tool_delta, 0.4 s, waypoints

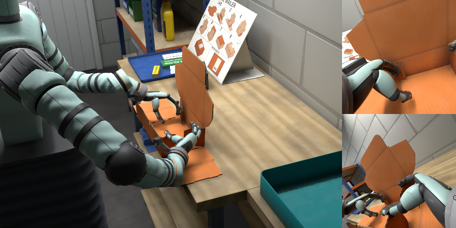R -25 726 1197, -32 7 94, 94 -12 33, 70, tips 18 0 105, 18 81 105, 8 83 105. L -56 759 1344, 39 85 -35, -83 16 -54, 51, tips 12 -8 104, 18 -73 105, 4 -71 106. Base. Camera 1659, -3 49 87, 100 7 0

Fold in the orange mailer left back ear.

R495500500500500501503t494497499i500500500m495499500 L503513425487509516499t500501500i500502500m500500500
